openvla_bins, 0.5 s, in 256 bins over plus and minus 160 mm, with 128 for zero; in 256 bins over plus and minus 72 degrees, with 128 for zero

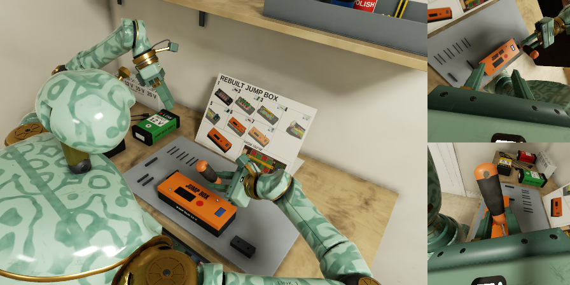R 5 107 868, -75 -1 67, 42 -78 46, 27. L -129 -115 896, 43 83 35, 8 35 -93, 55. Base. Camera 804, 5 -79 -61

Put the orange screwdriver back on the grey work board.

164 159 115 131 137 82 0 91 127 185 138 176 120 127 128 128 128
